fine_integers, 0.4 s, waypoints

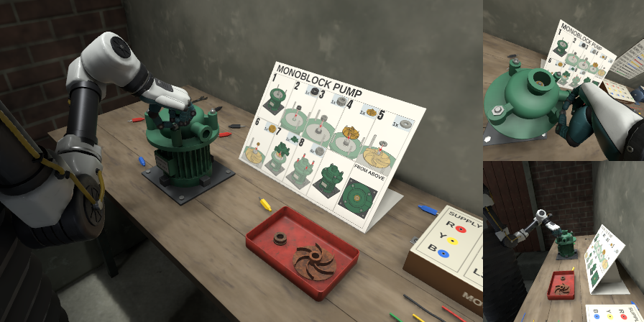R 413 -369 194, 9 -1 -100, 20 -98 3, 3, tips 18 34 106, 18 58 108, 7 44 64, -10 41 58, -22 41 52. Base. Camera -315 -439 592, 82 -9 -57, -12 -99 -1
41282,-36882,19429,31007,3134,1364,251,1777,3353,10581,1832,5811,10774,658,4396,6378,-972,4146,5762,-2160,4056,5172,0,0,0

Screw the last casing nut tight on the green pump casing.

41408,-37122,19274,26166,16248,982,992,1777,2853,10581,1733,6311,10774,659,4383,6402,-982,4136,5814,-2154,4055,5253,0,-5,1
